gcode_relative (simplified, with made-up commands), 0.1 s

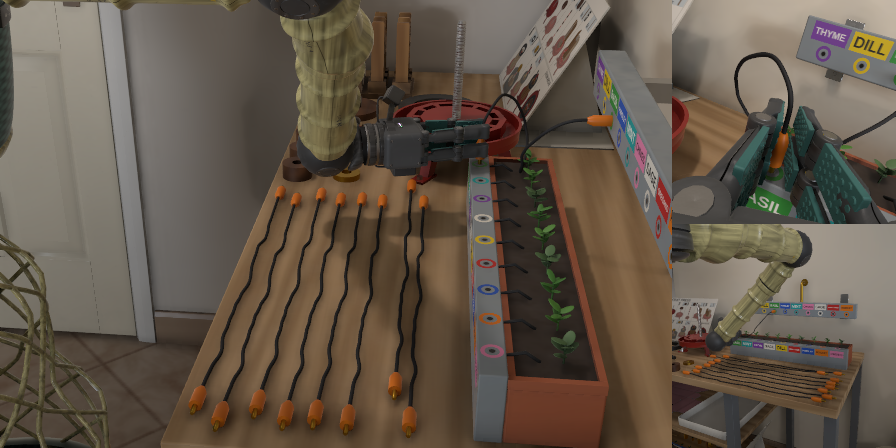R 865 -10 129, 100 3 0, 3 -100 1, 13. Base. Camera 494 -1295 642, 11 89 -45, 99 -12 0

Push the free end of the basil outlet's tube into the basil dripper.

G91 G1 X0.0 Y0.0 Z0.0 A0.0 B0.0 C0.0 S0.1
